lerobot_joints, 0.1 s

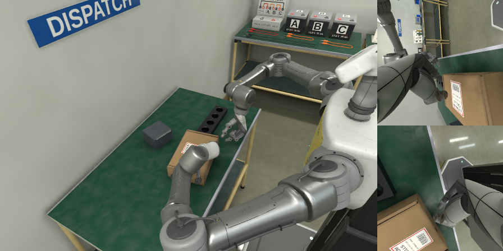R joints 61 60 -65 120 -97 71 35, 486 -109 112, 52 56 -65, -62 -27 -73, 6, tips 16 34 134, 16 67 136, 7 47 80, -11 43 71. L joints 68 68 -86 116 -49 22 57, 519 66 154, 58 -45 -68, 62 78 1, 16, tips 15 -28 134, 16 -74 136, 7 -46 80, -11 -43 71. Torso joints 721. Base. Camera 208 726 939, 38 -66 -65, -88 -48 -3
{"right_j1.pos": 61.5, "right_j2.pos": 60.1, "right_j3.pos": -65.2, "right_j4.pos": 119.8, "right_j5.pos": -97.1, "right_j6.pos": 71.1, "right_j7.pos": 34.7, "right_grip.pos": 6, "right_thumb_x.pos": 15.9, "right_thumb_y.pos": 34.4, "right_thumb_z.pos": 134.5, "right_index_x.pos": 16.5, "right_index_y.pos": 67.2, "right_index_z.pos": 135.8, "right_middle_x.pos": 6.7, "right_middle_y.pos": 46.7, "right_middle_z.pos": 79.7, "right_ring_x.pos": -10.8, "right_ring_y.pos": 43.1, "right_ring_z.pos": 70.9, "left_j1.pos": 67.7, "left_j2.pos": 68.0, "left_j3.pos": -86.4, "left_j4.pos": 115.7, "left_j5.pos": -48.7, "left_j6.pos": 21.5, "left_j7.pos": 56.7, "left_grip.pos": 15, "left_thumb_x.pos": 14.9, "left_thumb_y.pos": -28.2, "left_thumb_z.pos": 134.0, "left_index_x.pos": 16.4, "left_index_y.pos": -73.5, "left_index_z.pos": 135.7, "left_middle_x.pos": 6.7, "left_middle_y.pos": -46.4, "left_middle_z.pos": 80.0, "left_ring_x.pos": -10.6, "left_ring_y.pos": -43.4, "left_ring_z.pos": 71.4, "t1.pos": 720.9, "forward.pos": 0.0, "left.pos": 0.0, "turn_left.pos": 0.0}

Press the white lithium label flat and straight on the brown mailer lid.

{"right_j1.pos": 62.6, "right_j2.pos": 68.5, "right_j3.pos": -63.6, "right_j4.pos": 120.4, "right_j5.pos": -89.8, "right_j6.pos": 70.8, "right_j7.pos": 27.8, "right_grip.pos": 6, "right_thumb_x.pos": 16.2, "right_thumb_y.pos": 35.0, "right_thumb_z.pos": 134.7, "right_index_x.pos": 16.1, "right_index_y.pos": 67.7, "right_index_z.pos": 135.5, "right_middle_x.pos": 6.7, "right_middle_y.pos": 46.0, "right_middle_z.pos": 79.1, "right_ring_x.pos": -10.8, "right_ring_y.pos": 43.2, "right_ring_z.pos": 70.6, "left_j1.pos": 64.5, "left_j2.pos": 76.6, "left_j3.pos": -83.4, "left_j4.pos": 119.6, "left_j5.pos": -42.6, "left_j6.pos": 25.8, "left_j7.pos": 49.3, "left_grip.pos": 15, "left_thumb_x.pos": 14.8, "left_thumb_y.pos": -28.0, "left_thumb_z.pos": 134.1, "left_index_x.pos": 16.2, "left_index_y.pos": -73.9, "left_index_z.pos": 135.8, "left_middle_x.pos": 6.7, "left_middle_y.pos": -46.2, "left_middle_z.pos": 80.1, "left_ring_x.pos": -10.6, "left_ring_y.pos": -43.4, "left_ring_z.pos": 71.6, "t1.pos": 718.9, "forward.pos": 0.0, "left.pos": 0.0, "turn_left.pos": 0.0}
